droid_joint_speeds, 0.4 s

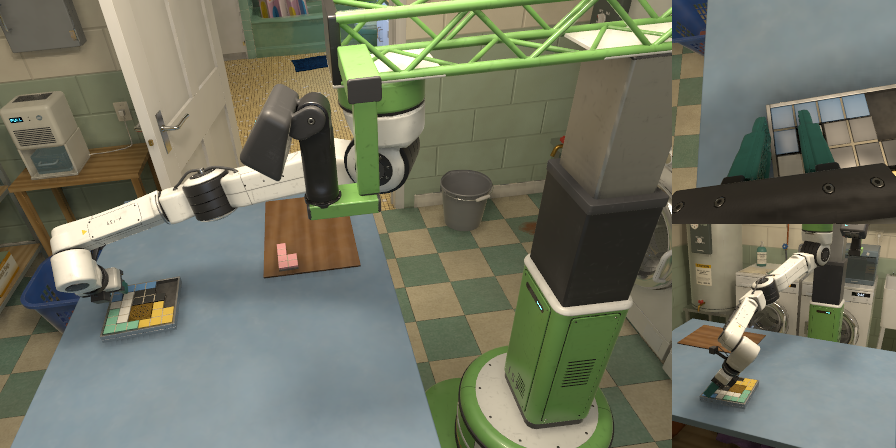R joints 24 72 -82 32 -144 82 98, 994 -190 885, 6 -61 -79, -99 -11 1, 32. Torso joints 493. Base. Camera 452 750 1693, -2 -81 -59, -99 8 -7

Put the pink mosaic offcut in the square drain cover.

[0.58, 0.21, -0.49, 1.05, 0.44, 0.31, 0.40, 0.32, -0.002, 0.000, 0.000, 0.000]
